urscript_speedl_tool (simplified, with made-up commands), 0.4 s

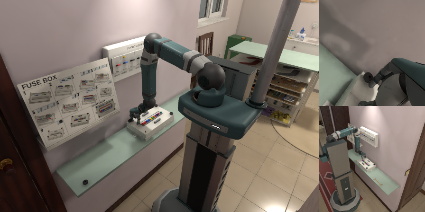R -143 854 1078, -3 100 3, -74 -4 68, 21, tips 15 21 124, 15 70 125, 6 44 74. Base. Camera 936, 1 56 83, 100 -3 0

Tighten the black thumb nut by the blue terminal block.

speedl(in_tool([0.035, -0.006, -0.002, 0.01, 0.01, -0.08]), a=5)
rq_move(204)
set_thumb([0.000, 0.000, 0.000])
set_index([0.001, 0.004, 0.000])
set_middle([0.000, 0.000, 0.000])
set_base([0.000, 0.000, 0.000])
